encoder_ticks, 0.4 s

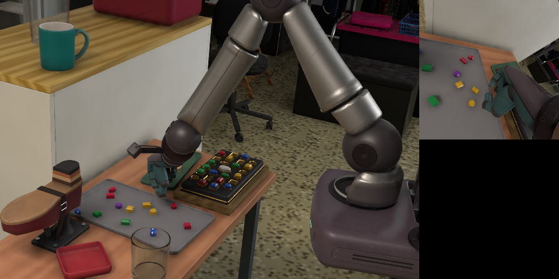R joints 18 43 15 112 84 -38 -45, 525 -132 822, 2 -3 -100, 53 -85 4, 7, tips 18 32 107, 18 63 108, 6 43 74, -9 40 66, -21 39 59. Torso joints 665. Camera 209 1179 1584, 14 -90 -41, -98 -18 8
2252,2539,2217,3321,3009,1610,1540,7,18,32,107,18,63,108,6,43,74,-9,40,66,-21,39,59,665

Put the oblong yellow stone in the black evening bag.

2225,2599,2239,3225,3170,1527,1509,6,18,31,107,17,63,108,6,43,74,-9,40,66,-21,39,59,665
